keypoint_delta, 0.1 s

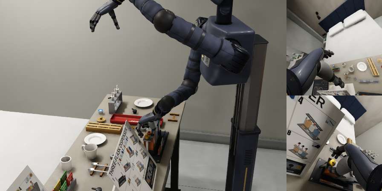R -4 1037 1623, -1 100 0, -95 -1 31, 34, tips 15 22 125, 24 71 125, 6 72 125, -10 41 63, -22 40 56. L -190 507 1742, 0 100 0, 99 0 13, 96, tips 15 12 123, 21 -106 124, 4 -106 125, -13 -107 122, -28 -104 102. Base. Camera 1183, -1 45 89, 100 2 0

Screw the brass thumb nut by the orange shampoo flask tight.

R490500496504500498495500501t500499500i500500500m500501500r500500501l500500501 L500500501 B500500500
